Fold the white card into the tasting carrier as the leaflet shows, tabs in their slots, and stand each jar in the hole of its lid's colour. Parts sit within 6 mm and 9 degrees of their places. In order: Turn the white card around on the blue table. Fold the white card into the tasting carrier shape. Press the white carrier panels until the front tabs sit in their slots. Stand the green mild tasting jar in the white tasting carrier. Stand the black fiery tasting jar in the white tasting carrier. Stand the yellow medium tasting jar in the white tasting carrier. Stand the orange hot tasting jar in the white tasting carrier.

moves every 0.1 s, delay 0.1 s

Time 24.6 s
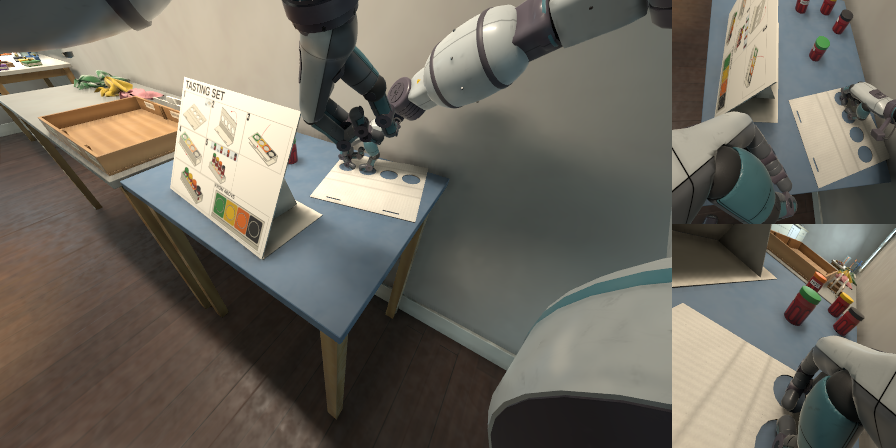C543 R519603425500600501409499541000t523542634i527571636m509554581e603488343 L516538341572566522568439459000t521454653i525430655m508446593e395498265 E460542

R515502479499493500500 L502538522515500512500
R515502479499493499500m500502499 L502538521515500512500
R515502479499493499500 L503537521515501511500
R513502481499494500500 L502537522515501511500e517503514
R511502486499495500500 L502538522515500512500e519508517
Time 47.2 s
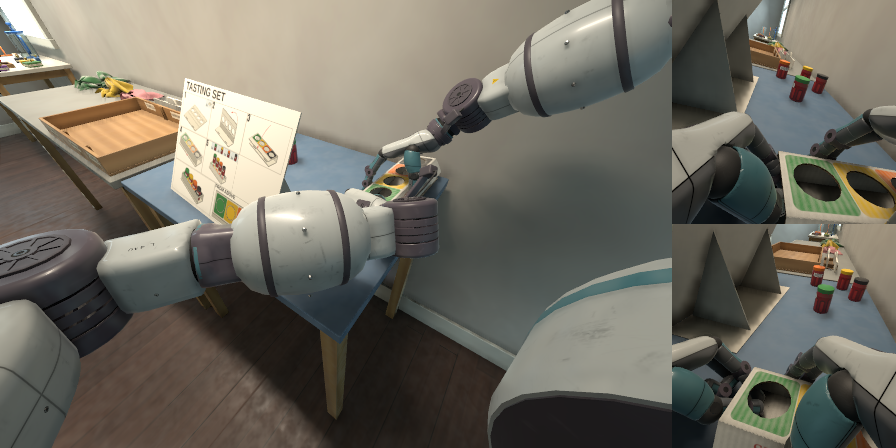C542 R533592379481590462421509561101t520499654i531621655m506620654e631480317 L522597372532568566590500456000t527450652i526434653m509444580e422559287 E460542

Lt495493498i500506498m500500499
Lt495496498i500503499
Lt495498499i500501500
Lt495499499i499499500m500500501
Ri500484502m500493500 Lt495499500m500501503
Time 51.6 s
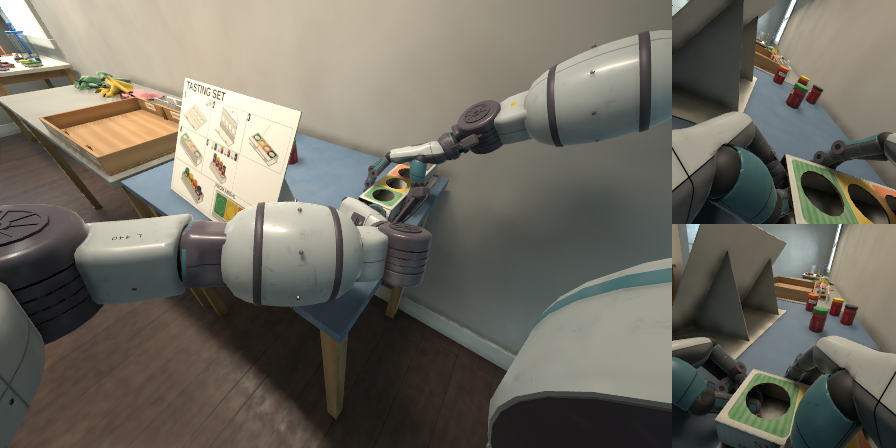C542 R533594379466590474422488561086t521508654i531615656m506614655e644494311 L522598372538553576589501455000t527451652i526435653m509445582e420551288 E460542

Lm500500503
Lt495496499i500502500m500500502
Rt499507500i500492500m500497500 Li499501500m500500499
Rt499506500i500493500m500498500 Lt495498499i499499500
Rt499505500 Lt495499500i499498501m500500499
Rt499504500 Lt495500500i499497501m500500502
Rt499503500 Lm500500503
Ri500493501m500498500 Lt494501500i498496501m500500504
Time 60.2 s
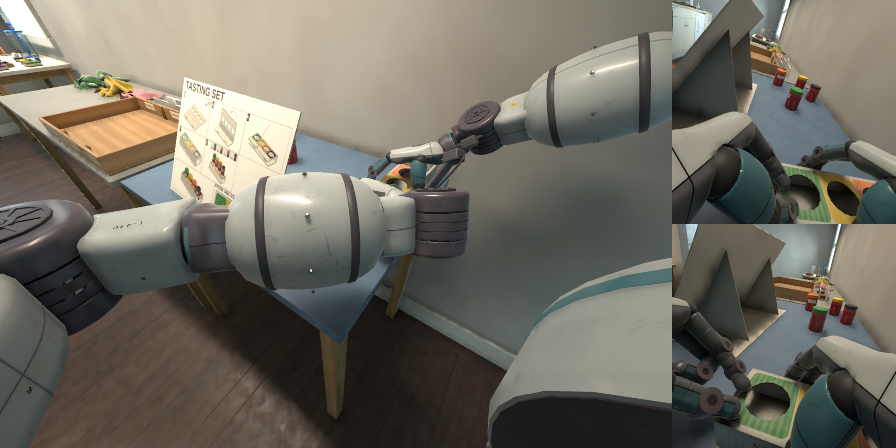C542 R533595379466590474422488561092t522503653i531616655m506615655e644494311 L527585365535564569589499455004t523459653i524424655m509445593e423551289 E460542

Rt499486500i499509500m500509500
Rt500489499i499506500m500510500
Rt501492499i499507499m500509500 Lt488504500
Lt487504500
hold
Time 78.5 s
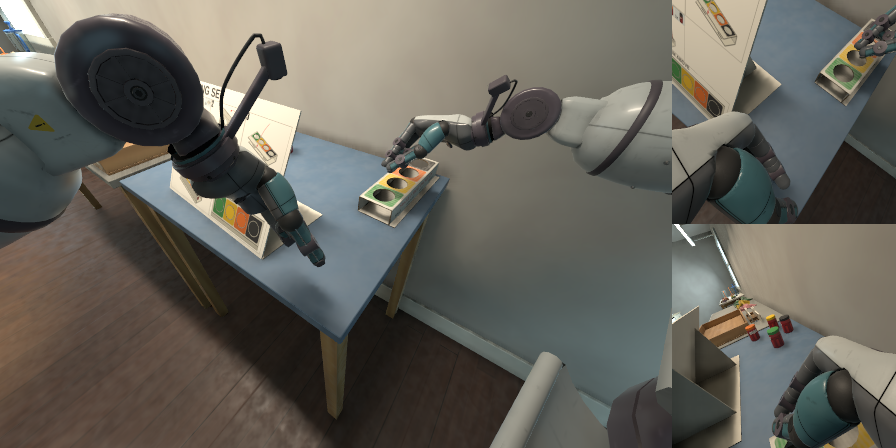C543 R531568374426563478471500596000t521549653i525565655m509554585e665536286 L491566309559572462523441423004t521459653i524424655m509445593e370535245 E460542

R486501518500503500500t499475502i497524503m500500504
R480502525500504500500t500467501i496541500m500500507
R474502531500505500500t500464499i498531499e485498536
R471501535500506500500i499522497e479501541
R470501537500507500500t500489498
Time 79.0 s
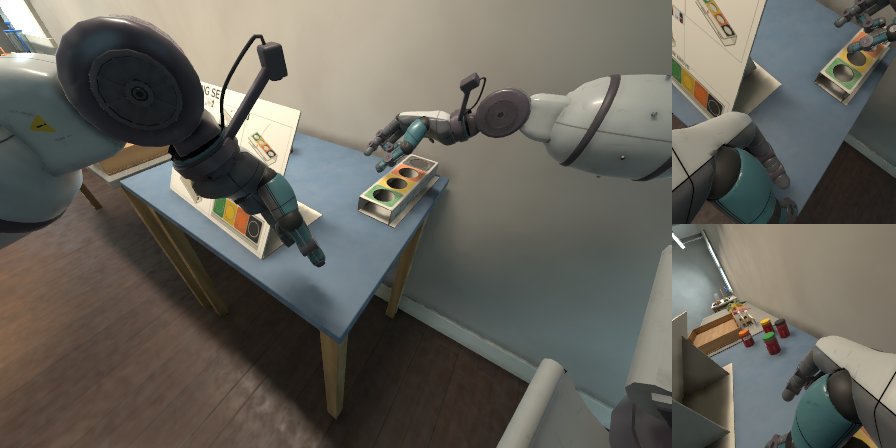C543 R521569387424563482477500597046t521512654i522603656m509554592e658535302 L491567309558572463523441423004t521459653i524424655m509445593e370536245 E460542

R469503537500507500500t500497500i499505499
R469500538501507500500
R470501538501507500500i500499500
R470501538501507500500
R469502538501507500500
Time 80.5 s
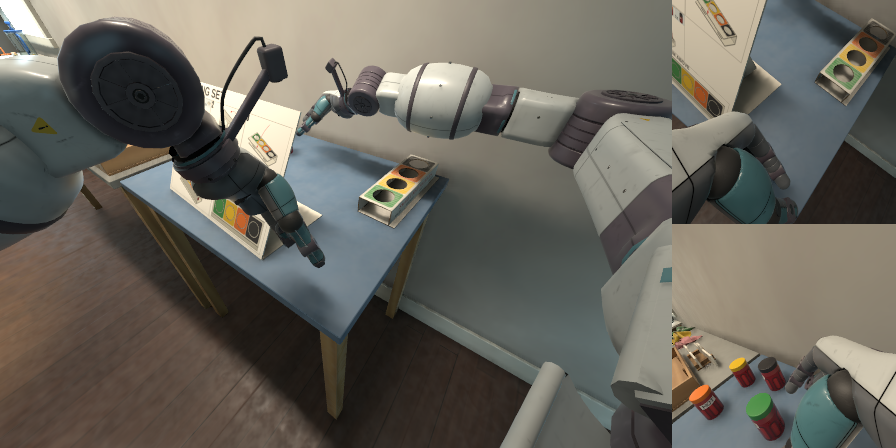C543 R473572448422563507510501599055t521506654i521609655m509554592e606540353 L491566309558572462523441423004t521459653i524424655m509445593e370535245 E460542

R484500521501505500500
R490500513
R496500506
R499499503
hold
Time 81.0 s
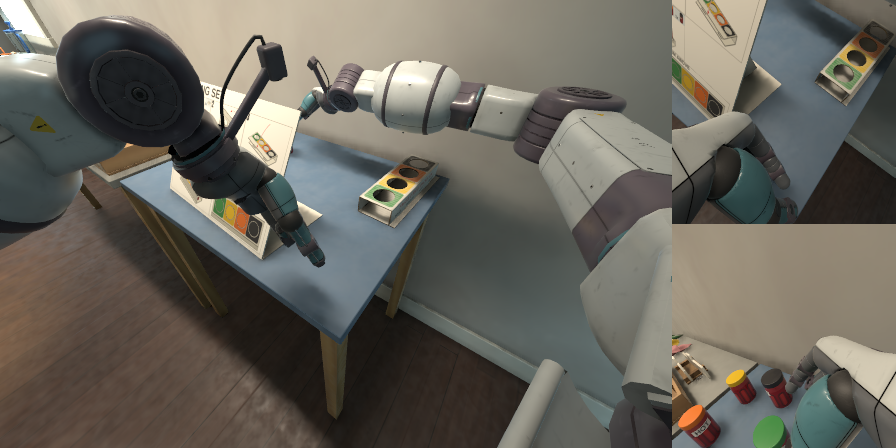C543 R466572456423563512515500599055t521506654i521609655m509554592e599541357 L491566309558572462523441423004t521459653i524424655m509445593e370535245 E460542

hold
R498503500
R496505501t500504500i500496500
R493509502
R491512502i500496500
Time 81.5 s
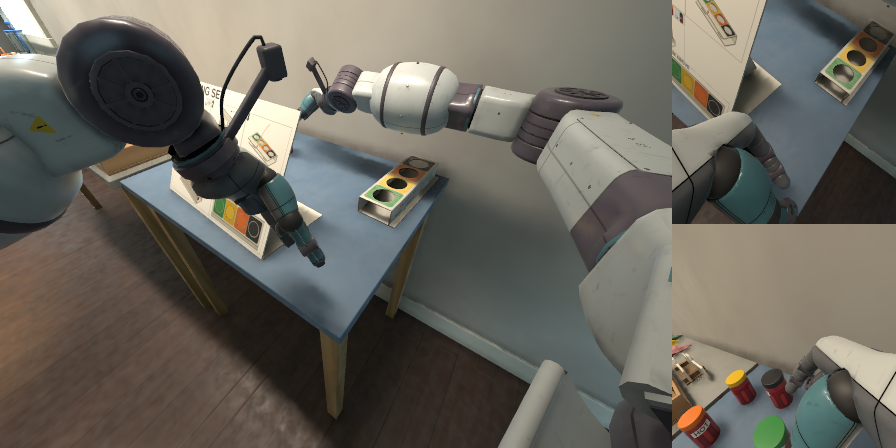C543 R465573456423563512516500599052t521508654i521607655m509554592e597541357 L491566309559572463523441423004t521459653i524424655m509445593e370535245 E460542

R488517503t500503500i500496500
R487518504t500503500i500496500
R487517503t500503500i500496500e486504505
R489514502t500504500i500496500
R492509501t500504500i500495500
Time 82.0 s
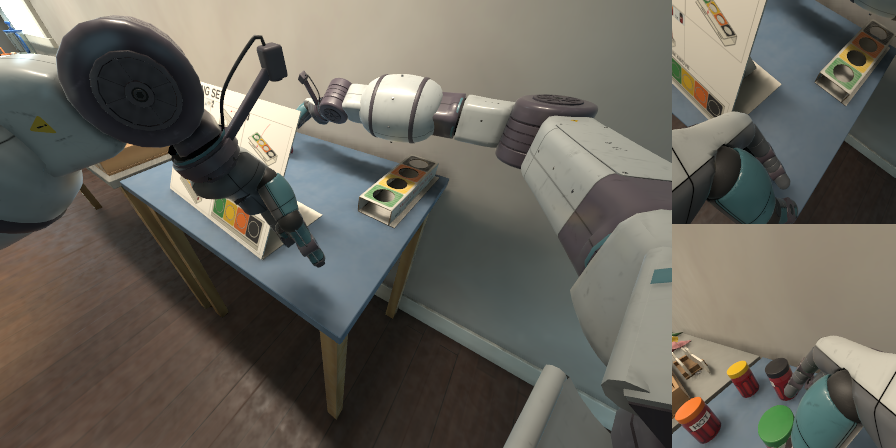C543 R459582458423563512515500599045t521512654i521601655m509554592e591544360 L491566309558572462523441423004t521459653i524424655m509445593e370535245 E460542

R495506501t500504500i500495500
Rt500504500i500495500
Rt500504500i500495500
Rt500504500i500494500
R500500500t500504500i501494500
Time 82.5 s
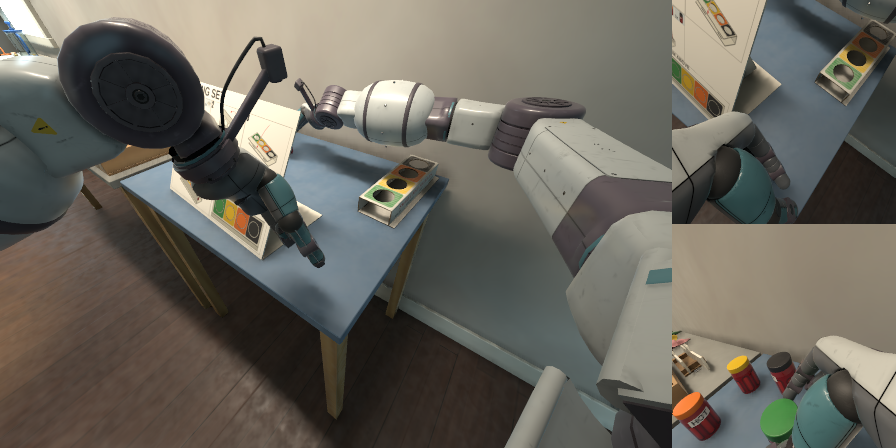C543 R457584458423563512516500599035t521519653i522593655m509554592e590545360 L491566309559572462523441423004t521459653i524424655m509445593e370536245 E460542

Rt500504500i501494500
Rt500505500i500498500
Rt500503499i500496499
Rt501511498i501488497m500500498
Rt502518497i503480496m500499496
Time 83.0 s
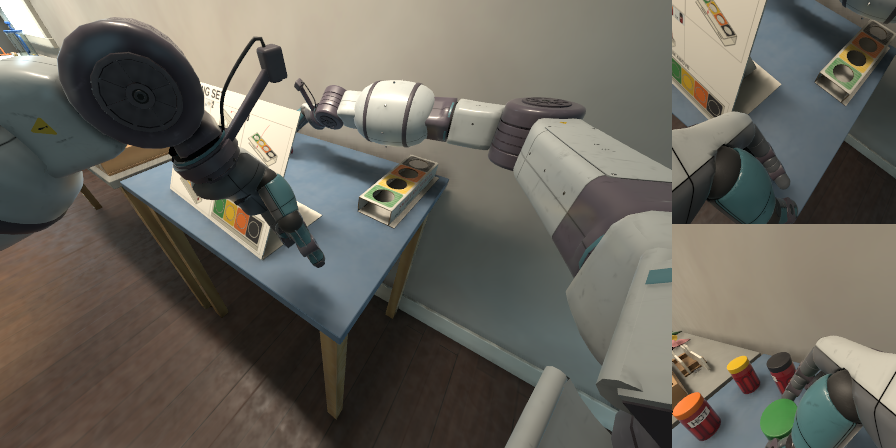C543 R457584458423563512516500599029t521522653i522588655m509554592e590545360 L491566309559572462523441423004t521459653i524424655m509445593e370536245 E460542

Rt502521496i503478495
Rt502522496m500500496
Rm500500496
Rm500500496
R500499500m500500496
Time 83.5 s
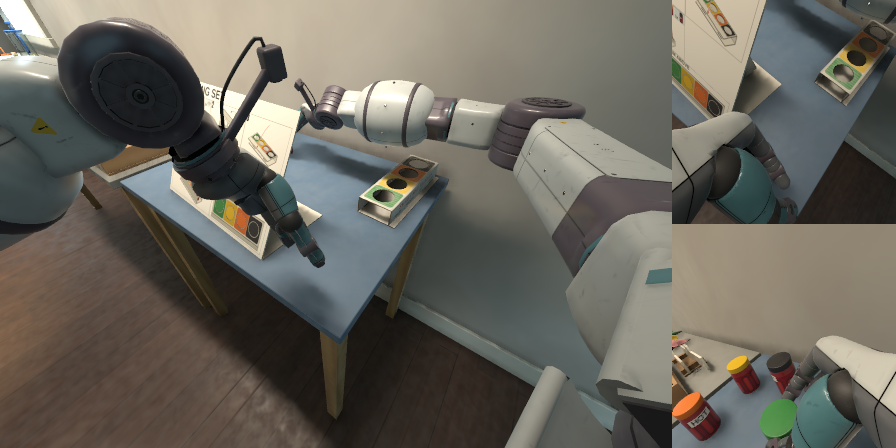C543 R457584458423563512516500599027t521523653i522587655m509554585e590545360 L491566309559572462523441423004t521459653i524424655m509445593e370536245 E460542

R500496500
R500492500m500500496
R500483499
R501476498
R505472495m500502498
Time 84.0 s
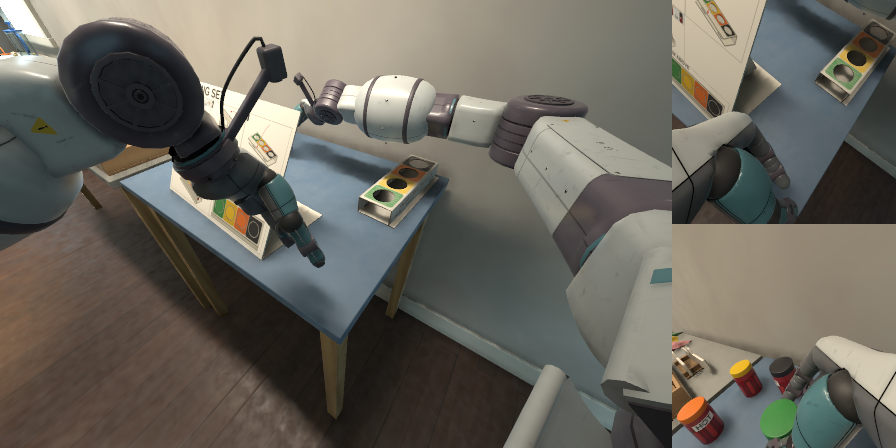C543 R457578458423563512516500599027t521523653i522587655m509554580e590544360 L491566309559572462523441423004t521459653i524424655m509445593e370536245 E460542

R510472489500499500500e514487496
R518477481500497500500
R524485474500495500500
R530493468500494500500
R533498464499494500500
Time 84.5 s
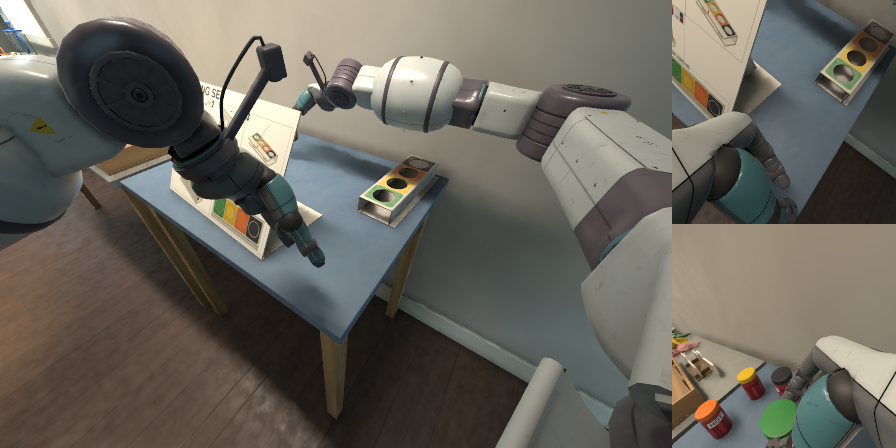C543 R467568447423563509510499599028t521523653i522587655m509556579e604540354 L491566309559572462523441423004t521459653i524424655m509445593e370536245 E460542

R535500462499493500500e545495476
R535500461499493500500e544493474
R535500461500493500500
R535500461500493500500
R536501461499492500500
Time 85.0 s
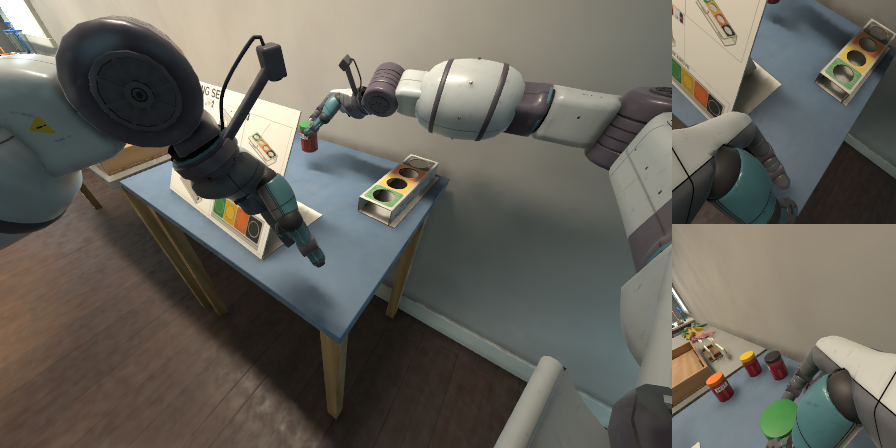C543 R485568426422563501500499600028t521523653i522587655m509556579e627538340 L491566309559572462523441423004t521459653i524424655m509445593e370535245 E460542

R536500461499492500500
R535500461499493500500
R535500461499493500500
R535501462499493500500
R535501462499493500500
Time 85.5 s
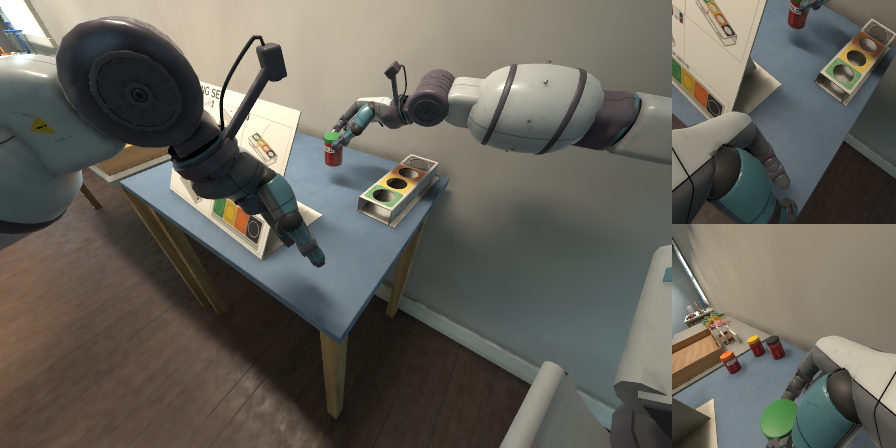C543 R504568405423563491488499599028t521523653i522587655m509556579e646536321 L491566309559572462523441423004t521459653i524424655m509445593e370535245 E460542

R535500461499493500500e530498459
R535499461500493500500e528499457
R535499462500493500500e526499456
R535501462499493500500e525500454
R531501466499493500500e520503459
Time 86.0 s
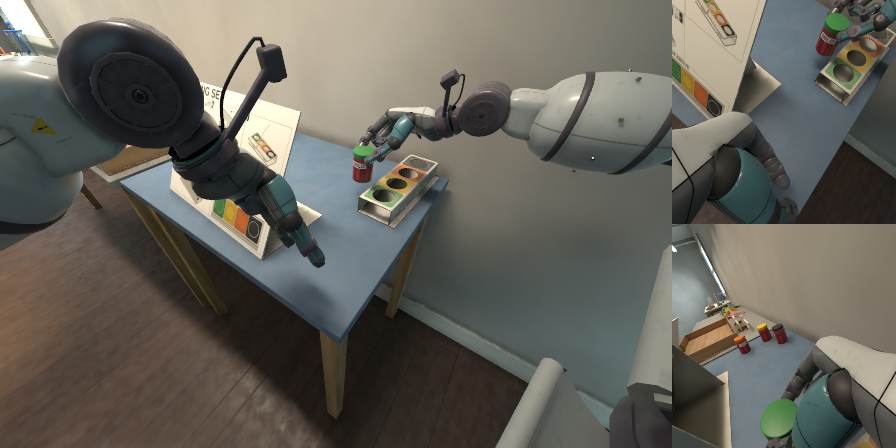C543 R522568385424563483478499597028t521523653i522587655m509556579e660535298 L491566309559572462523441423004t521459653i524424655m509445593e370536245 E460542

R526500471499494500500e516504464
R519500479499495500500e510505475
R512501486
R506500494
hold
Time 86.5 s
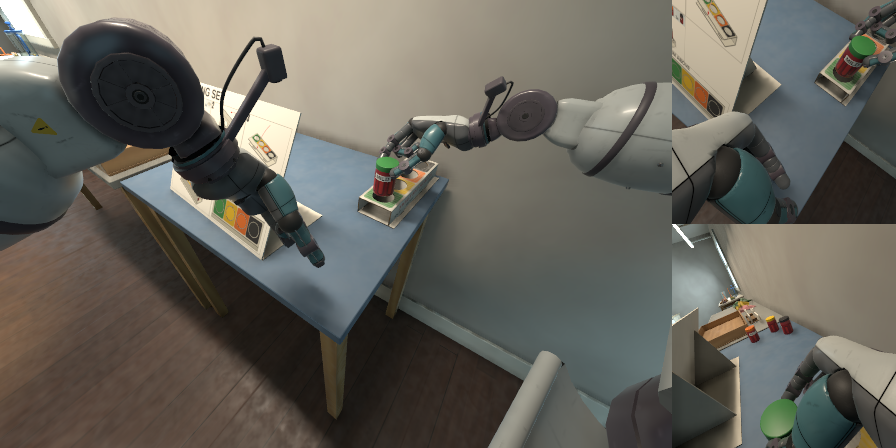C543 R531569374425563478472500596028t521523653i522587655m509556579e665537285 L491567309559572462523441423004t521459653i524424655m509445593e370536245 E460542

hold
R500500500500499500500
hold
R500499500
hold
Rt504522496
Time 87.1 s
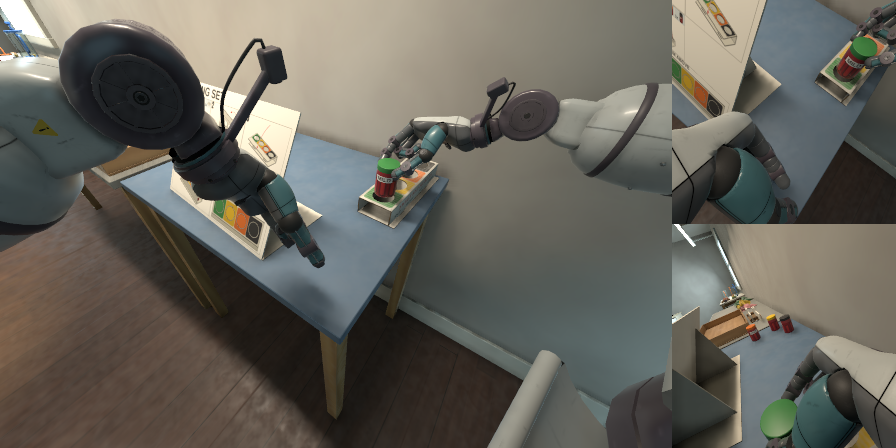C543 R531568374426563477471500596028t521523653i522587655m509556579e665537286 L491567309559572462523441423004t521459653i524424655m509445593e370536245 E460542

R500500500
R500502501
R500505501
R499507501
R499511501
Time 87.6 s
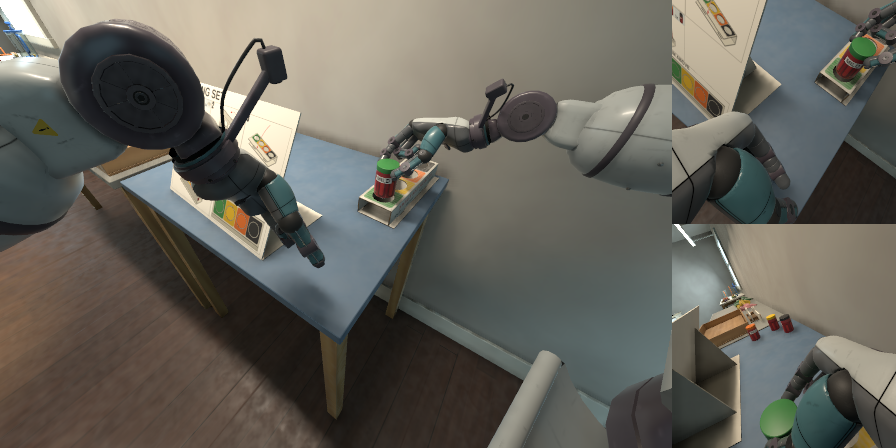C543 R530570375426563477471500596028t522523653i522587655m509556579e665537286 L491567309559572462523441423004t521459653i524424655m509445593e370536245 E460542

R500516501
R500519501
R500520500
R500518500e499501502
R500516500e500503501
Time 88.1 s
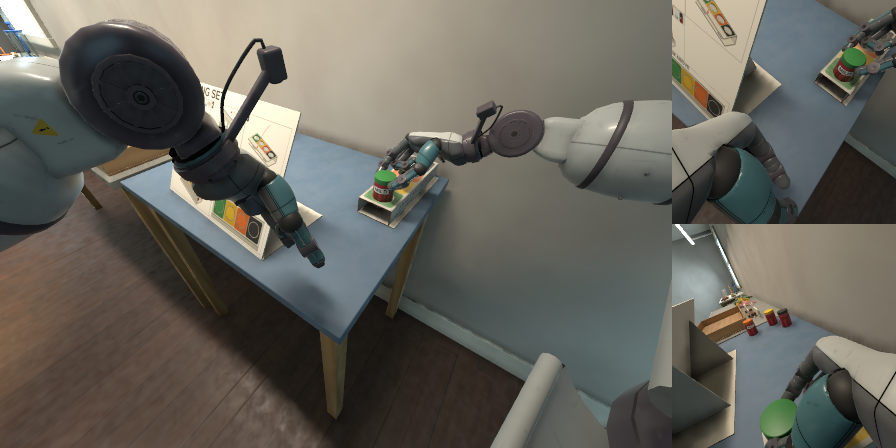C543 R530579375426563477471500596028t522523653i522587655m509556579e665537287 L491567309558572463523441423004t521459653i524424655m509445593e370536245 E460542

R500511500e500501501
R500506500
R500503499
hold
hold
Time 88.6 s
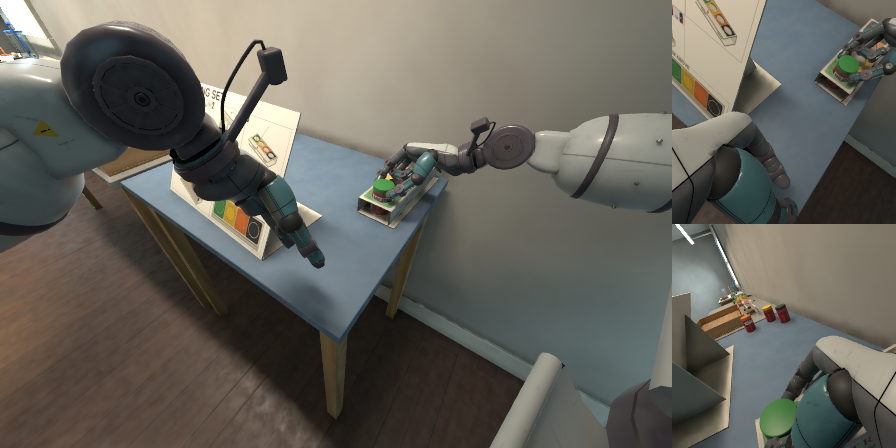C543 R530583375425563477471499596028t522523653i522587655m509556579e664537288 L491567309559572462523441423004t521459653i524424655m509445593e370536245 E460542

R500500500
hold
hold
R500500500
Rt501522496
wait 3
R500500500t501521496i503480495
Rt500510498i501490498
Rt501500500i500500501
Rt500499500i500501500
hold
Rt500499500i500500499
Rt500499500i500501500
Rt500495500i499506500m500500501
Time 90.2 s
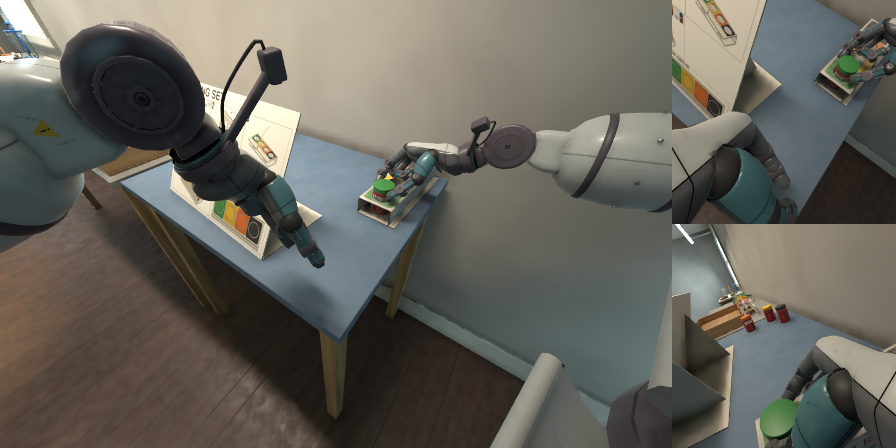C543 R530583375426563477471500596032t522520653i522590655m509556579e664537288 L491567309559572462523441423004t521459653i524424655m509445593e370536245 E460542

Rt500492500i499512500m500499507
Rt500491500i500512500m500500507
Rt500491500i500511500m500500507
Rt500492500i500509500m500500507
Rt500495500m500499506
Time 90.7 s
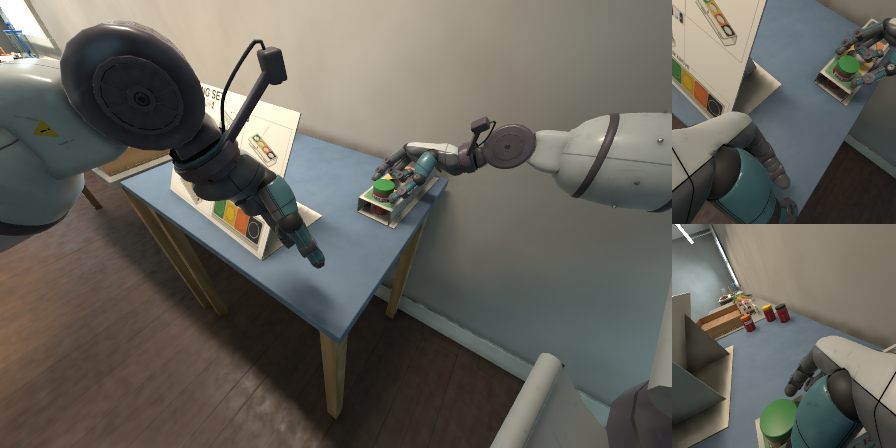C543 R530583375426563477471500596052t522508653i521607655m509555588e664537288 L491567309559572462523441423004t521459653i524424655m509445593e370536245 E460542

Rt500499500m500499504
hold
R500501500
R500502500
R502499500
R505494501
